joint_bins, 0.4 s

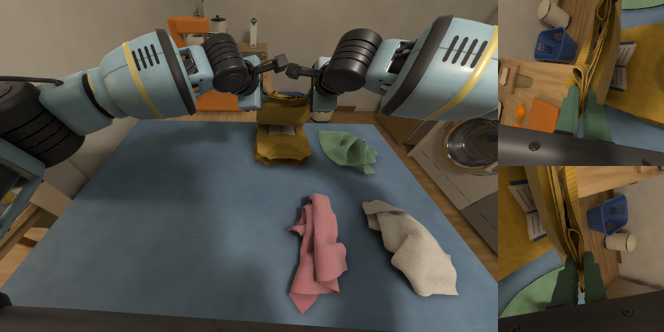R joints 136 32 -97 91 58 -66 -23, 707 -149 983, 74 2 -67, 67 2 74, 8. L joints 127 18 -86 83 59 -54 -24, 702 -17 988, 69 -39 -61, -67 -3 -74, 8. Torso joints 324. Base. Head 3 48. Camera 219 4 1223, 67 3 -74, 5 -100 0

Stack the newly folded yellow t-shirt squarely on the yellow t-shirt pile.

123 137 125 153 113 124 147 12 121 136 124 153 107 125 148 16 128 128 128 128 128 128
